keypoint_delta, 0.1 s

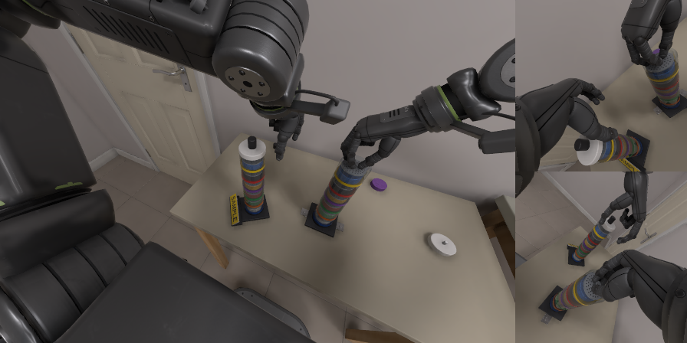R 195 241 233, 0 100 0, -90 0 44, 3, tips 14 32 104, 21 45 105, 5 48 105, -8 35 47, -18 35 43. L 56 217 261, 0 100 0, -44 0 -90, 54, tips 12 -6 105, 20 -72 105, 5 -73 105, -8 -34 55, -18 -32 50. Base. Camera 490, 0 75 66, 100 0 0

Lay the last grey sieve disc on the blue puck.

R499499500497499502505499498t499499500r500499500l500500500 L500500500502500504498500496t500500500i500500500m500500500r500500500l500500500 B500500500
